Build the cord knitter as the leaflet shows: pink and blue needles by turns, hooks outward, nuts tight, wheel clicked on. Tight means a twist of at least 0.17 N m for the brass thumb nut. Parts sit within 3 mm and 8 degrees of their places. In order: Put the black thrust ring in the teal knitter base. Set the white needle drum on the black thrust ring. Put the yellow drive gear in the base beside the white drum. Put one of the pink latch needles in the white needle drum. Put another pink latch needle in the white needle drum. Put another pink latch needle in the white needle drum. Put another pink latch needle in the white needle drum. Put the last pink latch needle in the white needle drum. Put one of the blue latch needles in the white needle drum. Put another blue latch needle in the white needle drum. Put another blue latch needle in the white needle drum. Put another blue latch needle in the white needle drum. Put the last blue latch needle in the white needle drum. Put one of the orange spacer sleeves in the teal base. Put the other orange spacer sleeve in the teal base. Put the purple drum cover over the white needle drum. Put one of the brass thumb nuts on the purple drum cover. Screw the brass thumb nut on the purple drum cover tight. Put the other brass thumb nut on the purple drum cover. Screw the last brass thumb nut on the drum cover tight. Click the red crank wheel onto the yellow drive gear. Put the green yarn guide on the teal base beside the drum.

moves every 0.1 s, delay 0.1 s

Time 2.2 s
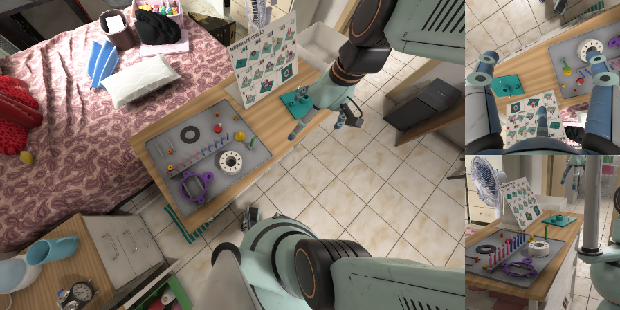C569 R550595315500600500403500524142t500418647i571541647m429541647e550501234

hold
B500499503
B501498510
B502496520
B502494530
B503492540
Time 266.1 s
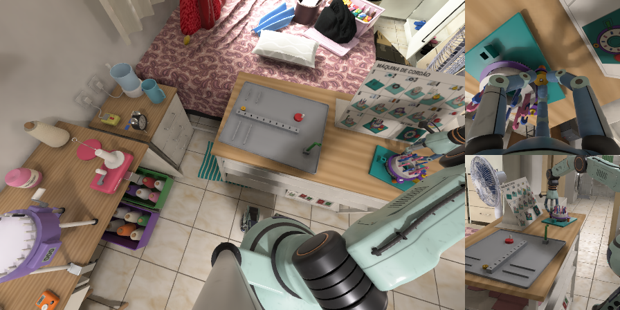C569 R693660316499600500600501501018t500480645i514508645m488507645e622572273

R500499500500509500500
R500499500500509500500
R500499500500508500500
R500499500500508500500
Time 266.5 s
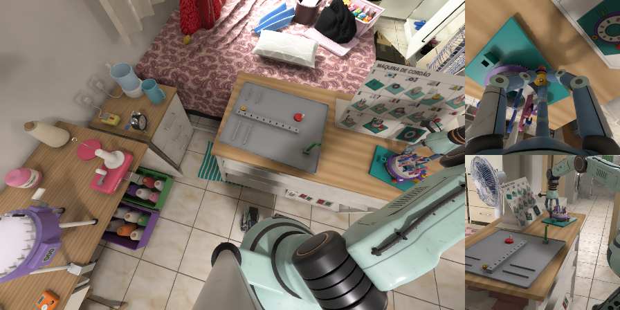C569 R693660316500600500599500488018t500480645i514507645m488507645e622572273

R500499500500509500500
R500499500500508500500
R500499500500505500500
hold
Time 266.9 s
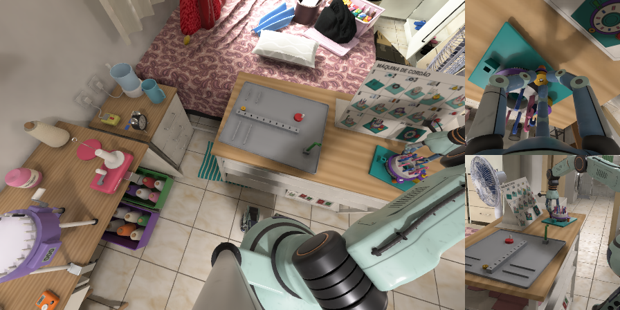C569 R693660316500600500597500477018t500480645i514508645m488508645e622571273

hold
Rt500525485i472478474m529481474
hold
R500499501500496500500i473477475
R500498502500493500500t500520490i478483483m523485482
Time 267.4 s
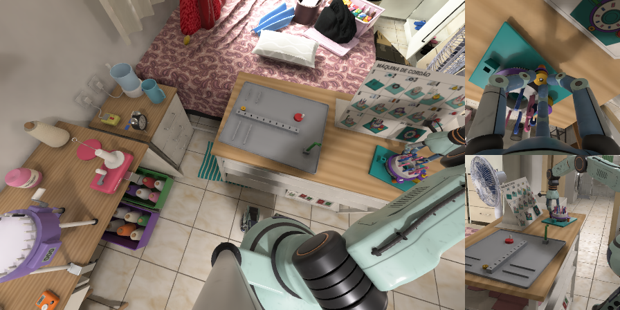C569 R693660315500600500597500476016t500480645i510511644m489508645e622571273

R500497502500493500500t500507497i492493495m509495495
R501496503500493500500t500499500i501500500m500501500
R501497502500487500500t500497500i503501500m499502500
R500498502500481500500t500500499i501500500m502501499
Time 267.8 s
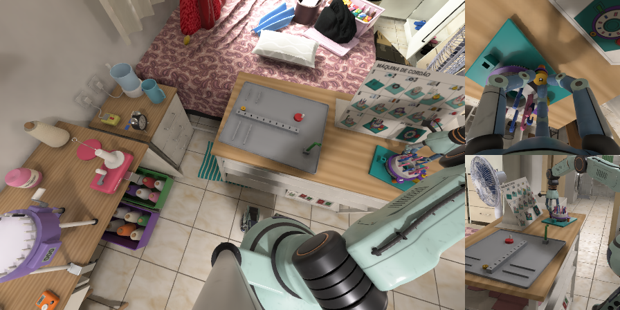C569 R694660316499600500599501486019t500478645i509512645m486507646e622572273

R499500500500479500500t500499499i503501500m501501499
R498502499500481500500t500502502i502495502m498500501
R499502499500489500500t500501502
Ri505498502
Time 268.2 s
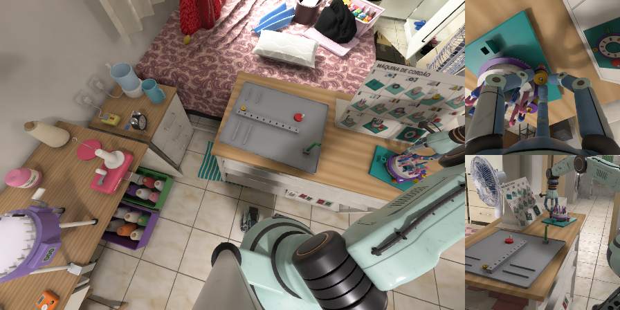C569 R693659316500600500599500514023t500477645i512512645m486509646e622572273

R500501499t500504498i495495497m506496497
Rt500515493i480488487m520488488
Rt500525486i468482474m531482476
Rt500527484i465480470m532481473
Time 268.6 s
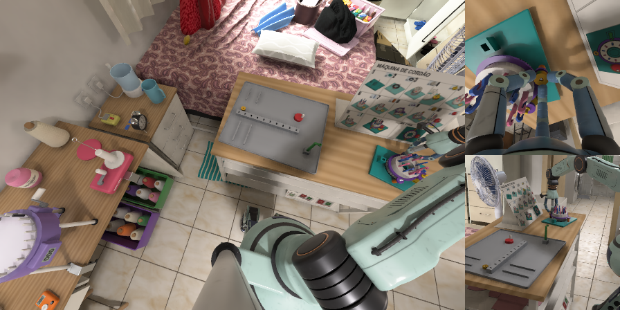C569 R693660316499600500599501517018t500479645i513509646m487508645e622572273

R499499500500503500500
R499499500500507500500i467479472
R500499500500509500500i468479472m530481474
R500499500500510500500
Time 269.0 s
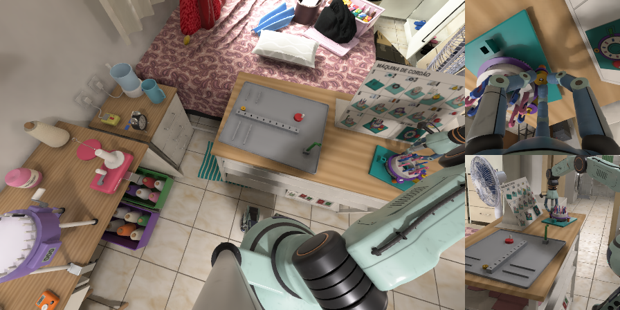C569 R693660316499600500599501510017t500480645i512510645m489508645e622572273

R500499500500510500500
R500499500500509500500
R500499500500509500500
R500499500500510500500
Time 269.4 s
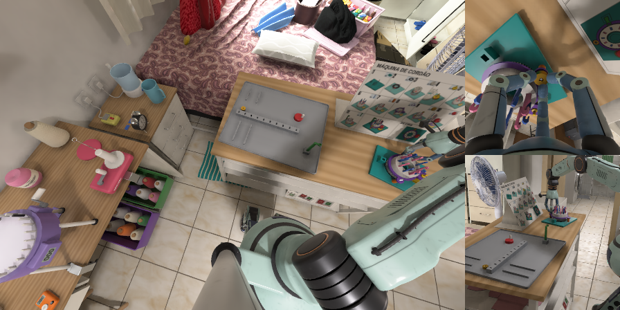C569 R693660316499600500600501496017t500480645i512510645m489508645e622572273

R500499500500510500500
R500499500500509500500
R500499501500509499500
R500499501500509499500
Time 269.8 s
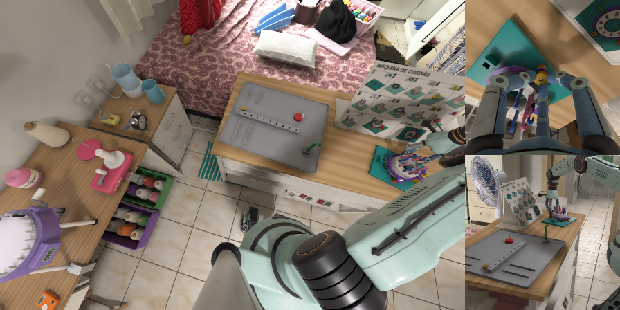C569 R693660316499600500598501483017t500480645i512510645m489508645e622572273

R500499501500506500500
hold
Rm529480475
hold
hold
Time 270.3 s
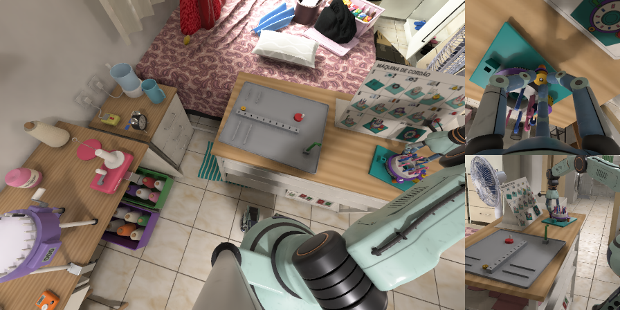C569 R693660316499600500597501476017t500480645i512510645m489508645e622572273

R500499501500497500500
R500499501500493500500t500521489i474483480m523484483
R501498501501493500500t500507497i490494495m509494495
R501497502501495500500t500499500i501500500m500501500
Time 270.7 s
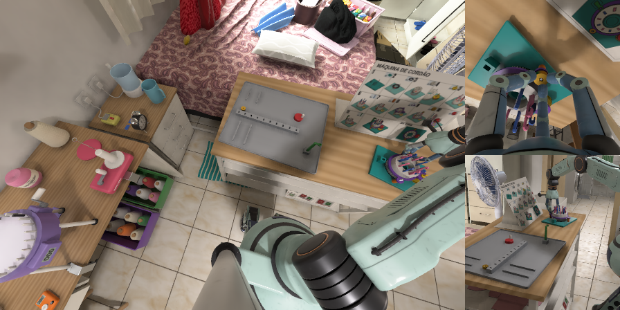C569 R693660316499600500598501481017t500480645i511510645m488507645e622572273

R501498502500497500500t500498500i503501500m499502500
Rm500502499
hold
R500500500
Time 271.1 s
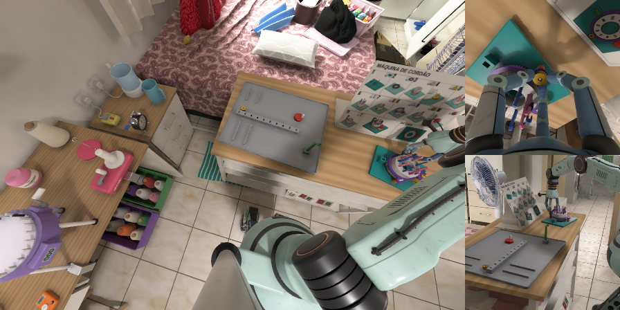C569 R694659316499600500599501486023t500477646i513511645m485509646e622573273

R500500500500499500500t500499499
R501502500502492499500i501500500
R503504501503486498500
R505503505503489498500
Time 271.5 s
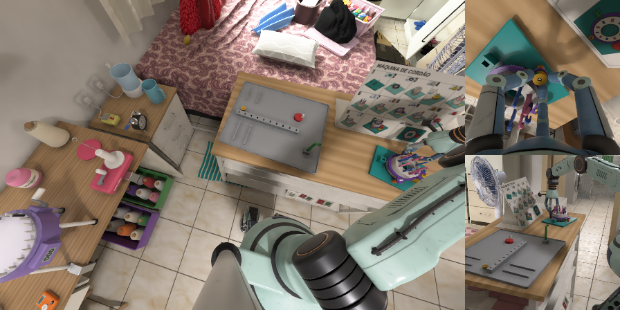C569 R694659316500600501600500491024t500476645i514511645m485510645e622572273

R506503509t500501500
R505502514t500503500
R501501517
R491500518t500503500i501501500m499501500
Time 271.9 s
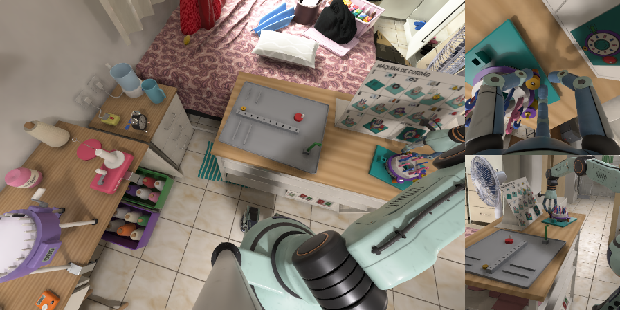C569 R696660320501600504600499501025t500474645i515511645m486509645e623577274

R484500516t500502501i504502501m495502501
R486499505t500500501i505501501m494503501
R494499493t500499501m495502501
R501500489m494500501
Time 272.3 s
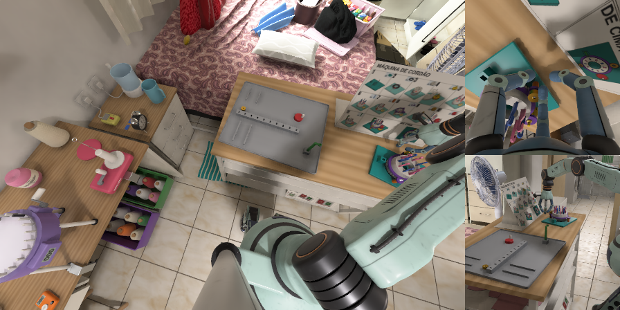C569 R691660326501600504600499501027t500477646i518512646m484512645e621575277

R504501491i502500500m492500502
R505501493m488501504
R505502492m486502505
R503502491m484502505
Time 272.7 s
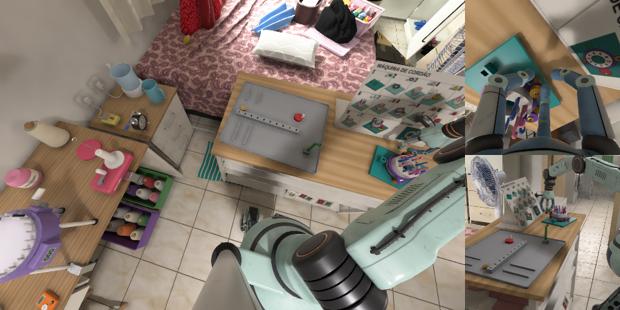C569 R692660323501600504600498501027t500477646i521512646m489512643e621573275

R501502490m482503506
R498502491m482502505
R497502491m484500504
R501500491m491495501
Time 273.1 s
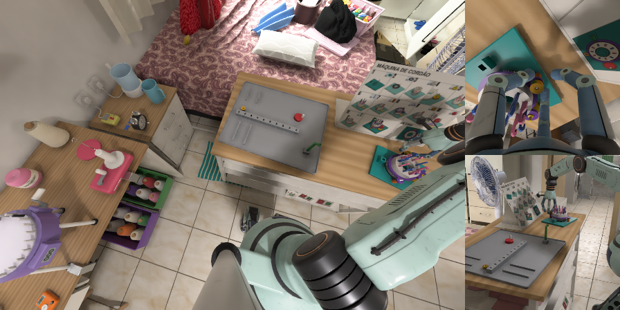C569 R692660320501600504600499501036t500477646i521512646m476517648e621571274

R507499494m503496499
R510500506m506496498
R507501518m507497497
R496501522m506499498
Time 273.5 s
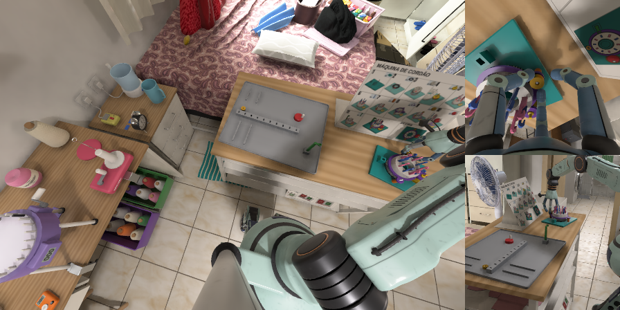C569 R695660319501600504600499500036t500476646i521512646m473513648e622573274

R486500518
R487499505
R493500492
R500500490
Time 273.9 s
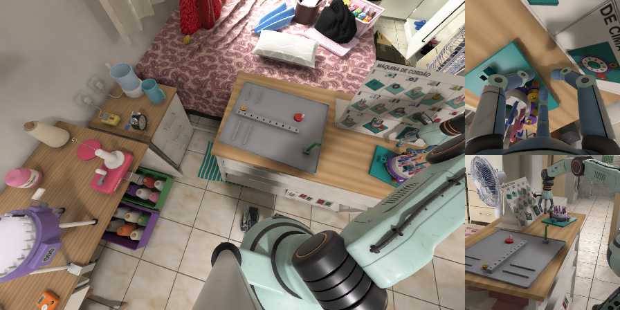C569 R691660326501600504600498501033t500476646i521512646m481516646e621575277

R504500492m494495501
R504500493m491495502
R504501492m489496503
R502501492m489498503
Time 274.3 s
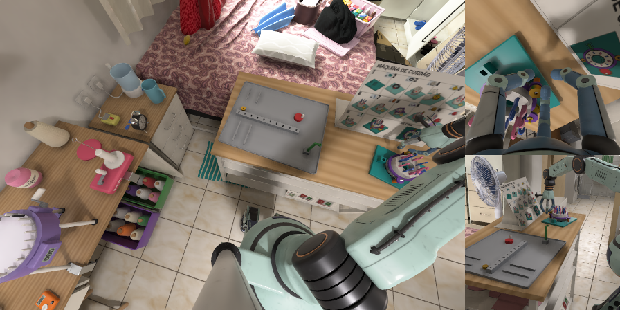C569 R692660323501600504600499501029t500476646i521512646m486514644e621573275

R500501491t500499500m487499504
R499501490m484499504
R498501489m482499505
R501502488m480498505
